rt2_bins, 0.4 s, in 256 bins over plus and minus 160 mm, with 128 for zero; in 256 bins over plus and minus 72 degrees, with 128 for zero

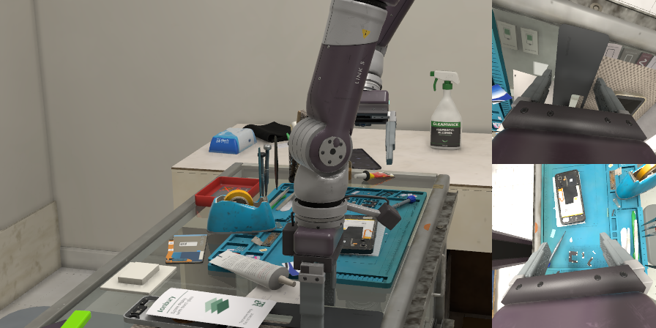R 414 -15 101, -8 59 -80, 99 14 0, 94. L 373 451 13, 2 1 -100, -7 100 1, 81. Base. Camera 121 1414 486, 33 -91 -26, -94 -33 -3

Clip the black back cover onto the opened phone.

0 128 128 128 128 128 128 0 128 127 128 128 128 128 49 128 128 128
